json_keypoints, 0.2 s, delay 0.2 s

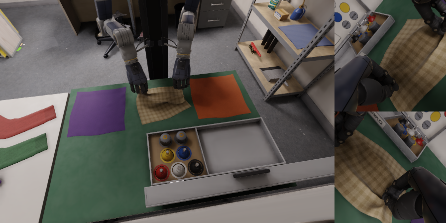R 390 -108 43, 1 -1 -100, 96 28 1, 0, tips 19 52 119, 23 56 127, 8 51 126, -12 47 122, -28 49 109. L 391 57 43, 3 1 -100, -95 30 -2, 0, tips 14 -54 121, 22 -52 126, 4 -48 125, -12 -51 122, -28 -53 109. Base. Camera 904 -60 638, -53 7 -84, 14 99 -1
{"right": {"points": [388.3, -106.7, 163.2, 380.0, -110.3, 43.2, 399.2, -104.8, 43.3], "thumb": [19.5, 52.1, 119.4], "index": [23.0, 56.4, 127.0], "middle": [7.9, 51.5, 125.6], "ring": [-12.0, 46.9, 121.5], "little": [-28.0, 49.1, 109.4]}, "left": {"points": [387.7, 56.7, 162.5, 381.3, 60.5, 42.3, 400.3, 54.4, 42.8], "thumb": [14.0, -54.3, 121.3], "index": [22.4, -51.6, 125.9], "middle": [3.5, -47.6, 124.9], "ring": [-12.2, -50.6, 122.0], "little": [-27.6, -52.5, 109.4]}, "base": [0.0, 0.0, 0.000]}

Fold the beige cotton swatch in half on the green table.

{"right": {"points": [389.2, -106.0, 173.4, 380.9, -109.7, 53.3, 400.1, -104.1, 53.5], "thumb": [21.3, 79.5, 99.8], "index": [18.7, 27.1, 112.1], "middle": [4.8, 38.5, 118.7], "ring": [-12.0, 47.0, 121.6], "little": [-27.9, 49.0, 109.4]}, "left": {"points": [387.8, 55.5, 172.1, 381.4, 59.3, 51.9, 400.4, 53.2, 52.4], "thumb": [12.2, -42.6, 122.8], "index": [23.6, -50.4, 125.9], "middle": [2.6, -50.3, 125.6], "ring": [-12.2, -50.9, 122.0], "little": [-27.6, -53.1, 109.4]}, "base": [0.1, 0.0, 0.000]}
